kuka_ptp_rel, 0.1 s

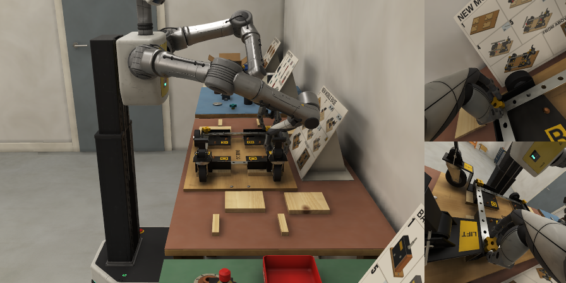R joints 74 60 -99 63 -47 88 41, 583 -342 898, 0 0 -100, -82 58 0, 26, tips 14 25 134, 27 71 135, 6 63 132, -11 46 62. L joints 102 30 -109 102 -124 63 -65, 583 9 898, 0 0 -100, -100 -9 0, 22, tips 15 -30 134, 27 -62 134, 5 -73 135, -11 -46 62. Torso joints 737. Base. Camera 398 -1955 1508, -3 94 -33, 100 3 -2

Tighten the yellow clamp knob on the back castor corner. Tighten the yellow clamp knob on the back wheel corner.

R: GRIP(55.1)
R: SET_thumb({thumb_x -0.3, thumb_y -1.2, thumb_z 0.1})
R: SET_index({index_x -1.0, index_y 2.7, index_z 0.1})
R: SET_middle({middle_x 0.5, middle_y 6.5, middle_z -0.3})
R: SET_ring({ring_x 0.0, ring_y -0.5, ring_z 1.4})
L: GRIP(47.5)
L: SET_thumb({thumb_x -0.6, thumb_y 4.4, thumb_z 0.1})
L: SET_index({index_x -1.2, index_y -6.7, index_z -0.1})
L: SET_middle({middle_x 0.0, middle_y -2.3, middle_z 0.1})
L: SET_ring({ring_x 0.0, ring_y 0.6, ring_z 1.9})
